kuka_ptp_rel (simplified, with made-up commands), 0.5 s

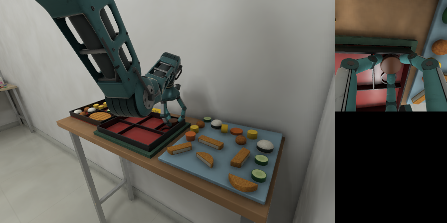R joints -18 18 87 22 -81 131, 493 152 32, 1 -14 -99, -40 -91 13, 41, tips 0 -29 152, 25 14 152, -25 15 152. Torso joints 778. Base. Camera -25 -260 345, 71 60 -38, 61 -78 -9

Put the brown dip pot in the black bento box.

PTP_REL {A1 -0.03, A2 0.11, A3 1.36, A4 -0.10, A5 -1.35, A6 0.59}
GRIP(44.6)
SET_thumb({thumb_x 0.0, thumb_y -3.4, thumb_z 0.0})
SET_index({index_x 3.3, index_y 1.1, index_z 0.0})
SET_middle({middle_x -2.6, middle_y 1.3, middle_z 0.1})
